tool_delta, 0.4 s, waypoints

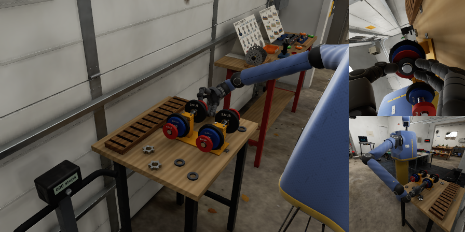R 142 725 1343, -56 0 -83, 31 93 -21, 36, tips 0 -31 158, 15 28 160, -15 28 160. Base. Camera 831, 0 50 86, 100 -1 0

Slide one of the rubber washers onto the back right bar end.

R500500520500500500485t500505498i500496499m500496498 B500500500
